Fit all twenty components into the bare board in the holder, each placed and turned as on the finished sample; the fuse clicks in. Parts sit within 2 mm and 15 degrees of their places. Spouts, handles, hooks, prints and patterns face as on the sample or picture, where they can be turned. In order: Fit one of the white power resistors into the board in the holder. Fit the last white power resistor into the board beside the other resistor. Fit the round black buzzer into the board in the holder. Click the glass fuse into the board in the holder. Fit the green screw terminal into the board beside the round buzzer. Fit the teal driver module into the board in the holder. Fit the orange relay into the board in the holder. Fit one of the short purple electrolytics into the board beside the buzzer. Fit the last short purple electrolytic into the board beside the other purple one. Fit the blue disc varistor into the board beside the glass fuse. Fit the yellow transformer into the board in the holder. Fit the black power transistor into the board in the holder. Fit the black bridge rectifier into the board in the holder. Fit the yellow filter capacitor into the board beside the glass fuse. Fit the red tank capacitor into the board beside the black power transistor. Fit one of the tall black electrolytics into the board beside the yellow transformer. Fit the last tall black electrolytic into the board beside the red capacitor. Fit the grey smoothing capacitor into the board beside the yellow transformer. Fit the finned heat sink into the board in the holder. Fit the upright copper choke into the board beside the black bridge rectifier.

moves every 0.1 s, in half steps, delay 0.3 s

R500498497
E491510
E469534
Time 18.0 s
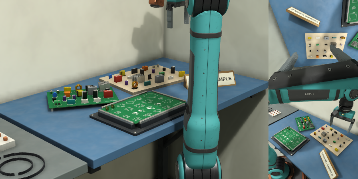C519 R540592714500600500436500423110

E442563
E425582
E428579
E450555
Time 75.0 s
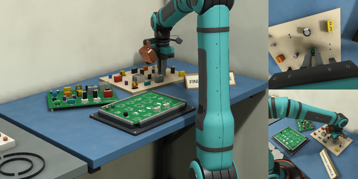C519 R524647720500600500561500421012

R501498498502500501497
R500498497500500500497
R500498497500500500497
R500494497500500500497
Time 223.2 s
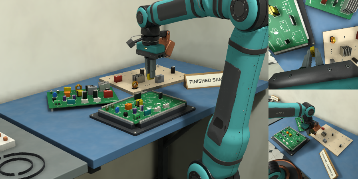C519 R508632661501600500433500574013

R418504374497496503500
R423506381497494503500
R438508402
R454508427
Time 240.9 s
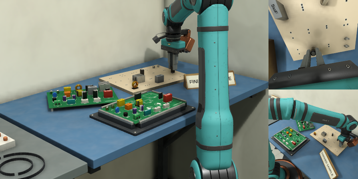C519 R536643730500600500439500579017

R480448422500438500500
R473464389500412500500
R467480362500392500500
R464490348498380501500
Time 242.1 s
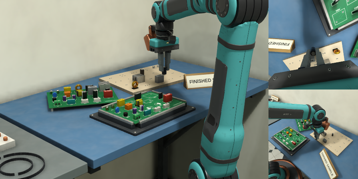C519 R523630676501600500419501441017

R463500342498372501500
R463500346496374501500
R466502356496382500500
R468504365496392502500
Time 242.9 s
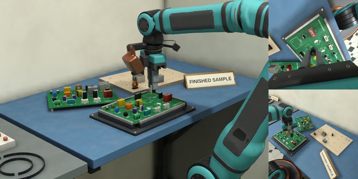C519 R509631622500600501556501417017

R495500490
hold
hold
hold
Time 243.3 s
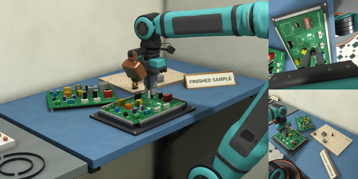C519 R508632615500600500571500429017

hold
hold
R500500503
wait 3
R500510500
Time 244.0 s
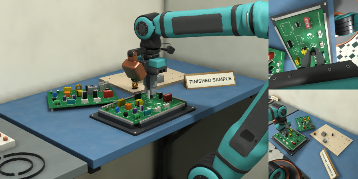C519 R508632616500600500570500429017

R500522500
R500530500
R500532500
R500528500
R501522499
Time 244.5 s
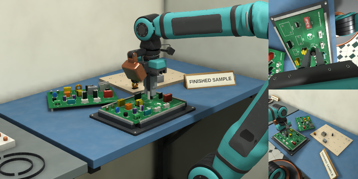C519 R507634616500600500570500429017

R501518499
R500514500
R500510500
R500508500
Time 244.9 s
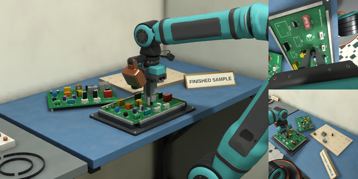C519 R508639616500600500570500429017

hold
hold
R500500500500498500510
R500500500500498500506
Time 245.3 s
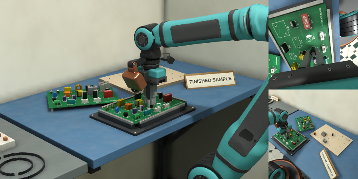C519 R507641616500600500570500429017

hold
hold
hold
hold
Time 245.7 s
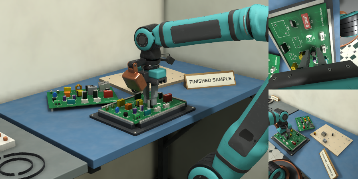C519 R507641616500600500571500430023

R501474499
R500452503
R500450517500502500500
R497466537500502500503
R496482569500504500500
R494488599
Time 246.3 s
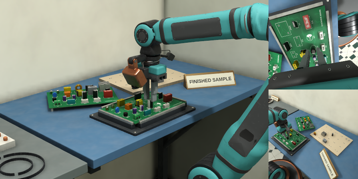C519 R508635616500600500571500430023

R495492624500504500500
R493496639501504499500
R494498647501506499500
R494500649
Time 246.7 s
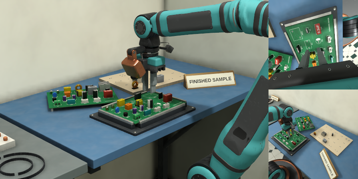C519 R507633631500600499570500428026

R494500650503506500500
R493500649
R494498649503506500500
R494498648
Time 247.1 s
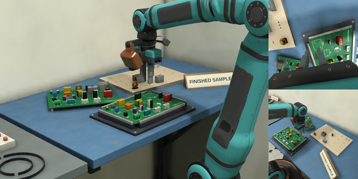C519 R505633656500600499567499426026

R495498648501506498500
R494500648
R492502648501506498500
R492508647
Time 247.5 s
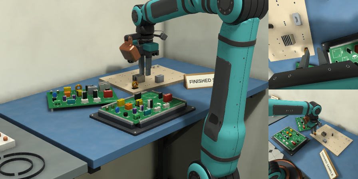C519 R504633682500600499565500424026

R493518640502506501500
R494526627
R497530600502504501500
R497528572
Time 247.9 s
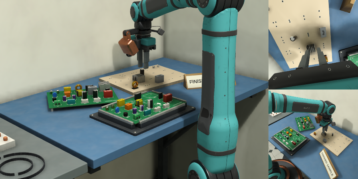C519 R502634707500600499563499422026

R499518540
hold
hold
hold
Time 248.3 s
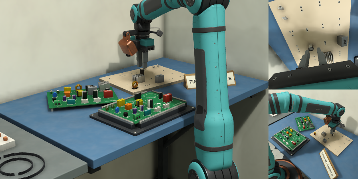C519 R502639722500600499561500421026

hold
hold
hold
R499496494
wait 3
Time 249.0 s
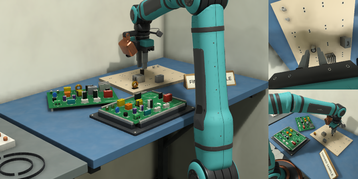C519 R502640722500600500561500421026

hold
R500506497
R500514497
R500518497
R501518498
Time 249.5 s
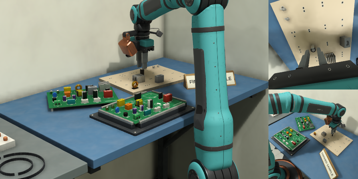C519 R502640722500600500561500421026

R501514498
R501512498
R500508497
R500506497
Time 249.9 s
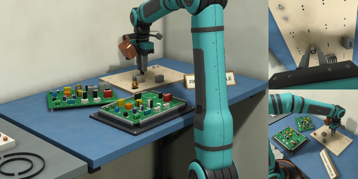C519 R502643722500600500561500421026

hold
hold
R500496497500500500487
hold
